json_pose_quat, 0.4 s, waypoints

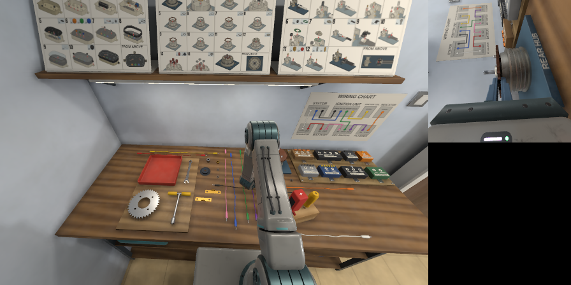R 640 -147 86, 75 -66 -5, -4 2 -100, 6. Base. Head 2 41. Camera 8 153 760, 75 3 -66, 4 -100 0
{"arm": {"position": [0.640, -0.147, 0.086], "rotation": [0.283, -0.303, 0.656, -0.630], "gripper": 0.006}, "base": [0.000, 0.000, 0.000], "head": [0.040, 0.719]}

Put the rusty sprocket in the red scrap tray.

{"arm": {"position": [0.640, -0.147, 0.100], "rotation": [0.293, -0.293, 0.638, -0.649], "gripper": 0.000}}
